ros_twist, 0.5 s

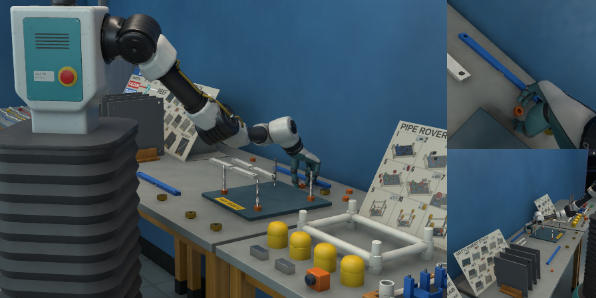R 500 -600 14, 0 0 -100, 70 -72 0, 36, tips 14 21 124, 24 72 125, 6 72 125, -10 40 66, -21 39 59. Base. Camera -1643 -586 615, 97 11 -22, 11 -99 0

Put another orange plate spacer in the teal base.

twist: {linear: {x: -0.001, y: 0.000, z: 0.000}, angular: {x: 0.00, y: 0.00, z: 0.00}}
gripper: {position: 0.026}
thumb: {thumb_x: 0.002, thumb_y: 0.010, thumb_z: 0.000}
index: {index_x: 0.000, index_y: -0.008, index_z: 0.000}
middle: {middle_x: 0.000, middle_y: -0.010, middle_z: 0.000}
ring: {ring_x: 0.000, ring_y: 0.000, ring_z: 0.000}
little: {little_x: 0.000, little_y: 0.000, little_z: 0.000}
cmd_vel: {linear: {x: 0.000, y: 0.000}, angular: {z: 0.000}}
